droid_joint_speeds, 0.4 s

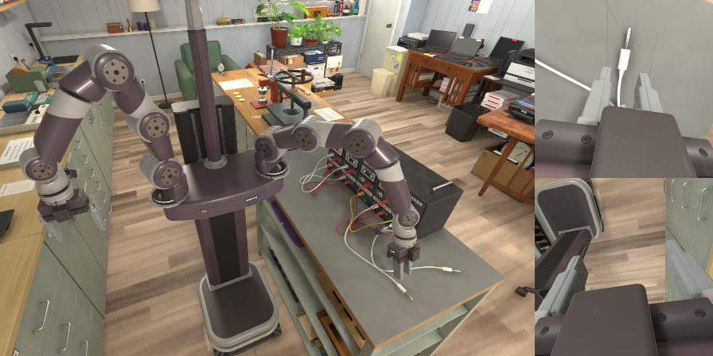R joints 70 -1 7 130 0 44 -70, 151 -434 303, 0 0 -100, 0 -100 0, 94. L joints 35 59 6 82 29 19 -54, 516 464 75, 31 3 -95, 11 -99 1, 30. Torso joints 821. Base. Camera 831 -154 889, -73 30 -62, 39 92 0

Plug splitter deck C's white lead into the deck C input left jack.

[-0.01, 0.00, 0.00, 0.00, 0.00, 0.00, 0.01, 0.00, 0.02, 0.03, 0.12, -0.10, 0.42, -0.06, -0.44, 0.68, -0.001, 0.000, 0.000, 0.000]
